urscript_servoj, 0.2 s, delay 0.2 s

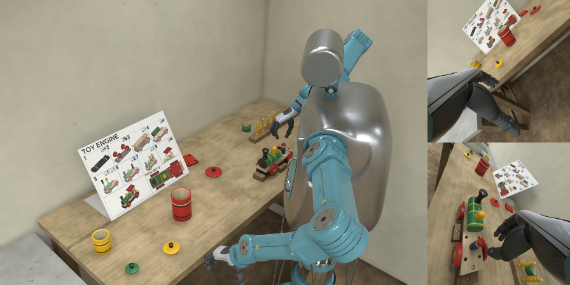R joints 52 122 -105 133 34 1 29, 199 -429 129, 4 -1 -100, 93 38 3, 28, tips 15 25 125, 21 68 126, 4 68 125. L joints 45 103 -88 131 36 -14 36, 285 376 108, 1 0 -100, -89 45 -1, 96, tips 15 12 123, 21 -106 124, 4 -106 125. Torso joints 382. Base. Camera 119 1194 1092, 20 -82 -53, -97 -23 -1
servoj([0.9058, 2.1313, -1.8410, 2.3258, 0.5984, 0.0175, 0.5039]) # right
rq_move(180) # right
set_thumb([0.015, 0.025, 0.125]) # right
set_index([0.021, 0.068, 0.126]) # right
set_middle([0.004, 0.068, 0.125]) # right
servoj([0.7824, 1.7972, -1.5279, 2.2820, 0.6219, -0.2490, 0.6312]) # left
rq_move(0) # left
set_thumb([0.015, 0.012, 0.123]) # left
set_index([0.021, -0.106, 0.124]) # left
set_middle([0.004, -0.106, 0.125]) # left
set_torso([0.382])
set_base([0.000, 0.000, 0.0000])

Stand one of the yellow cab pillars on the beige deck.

servoj([0.4885, 1.9884, -1.4313, 2.0145, 0.6398, 0.1975, 0.7069]) # right
set_thumb([0.015, 0.025, 0.124]) # right
servoj([0.7821, 1.7983, -1.5285, 2.2821, 0.6216, -0.2470, 0.6311]) # left
